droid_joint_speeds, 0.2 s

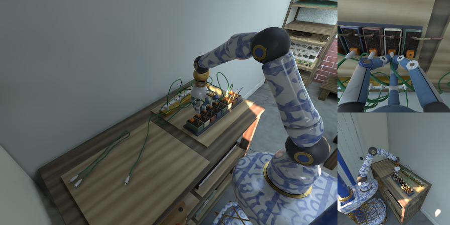R joints -6 29 -20 98 12 54 -78, 527 -76 947, 0 0 -100, 50 86 0, 1, tips 0 -14 146, 5 1 147, -4 3 147. Torso joints 520. Base. Camera 101 562 1537, 55 -55 -63, -72 -69 -3

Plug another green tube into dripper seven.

[0.00, 0.02, 0.01, 0.02, 0.00, -0.03, 0.00, 0.82, 0.000, -0.098, 0.019, 0.138, 0.080, 0.037, -0.138, 0.078, 0.040, 0.000, 0.000, 0.000, 0.00]
